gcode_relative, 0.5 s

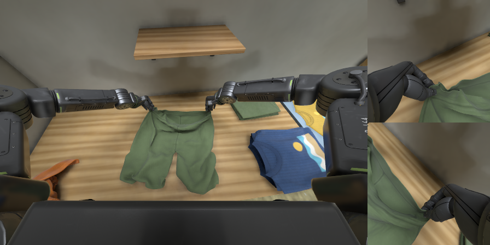R 574 -135 119, -14 6 -99, 95 29 -11, 0, tips 8 35 104, 19 40 105, 4 48 106, -11 38 102, -24 40 92. L 587 176 120, -4 -44 -90, -100 -6 7, 0, tips 13 -32 105, 18 -42 105, 2 -41 105, -10 -38 102, -23 -40 91. Base. Head 0 55. Camera 127 0 642, 57 0 -82, 0 -100 0

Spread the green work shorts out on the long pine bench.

T1 G91 G1 X41.3 Y-1.4 Z-46.1 A-0.7 B1.1 C-1.1 S0.0
T2 G91 G1 X42.1 Y-1.4 Z-45.9 A0.7 B1.1 C1.3 S0.0
